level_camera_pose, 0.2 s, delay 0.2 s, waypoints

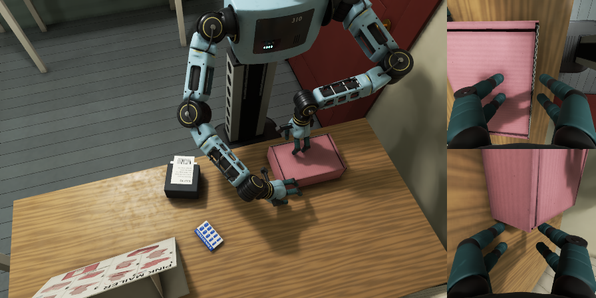R 248 1089 443, 72 67 20, 65 -74 17, 51, tips 19 -34 131, 19 33 131, -19 33 131, -19 -33 131. L 278 1047 630, 3 100 -9, -25 10 96, 55, tips 19 35 131, 19 -35 131, -19 -35 131, -19 35 131. Base. Camera 1140, 0 87 50, 100 0 0
R562772361572567520565426517051t500500500i500500500m500500500r500500500 L569762407503600491475510596055t500500500i500500500m500500500r500500500 B500500500

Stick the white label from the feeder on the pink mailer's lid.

R540756354574567504567426503051m500501500 L587750406500599486498514599112t500530500i500469500m500469500r500532500 B500501500
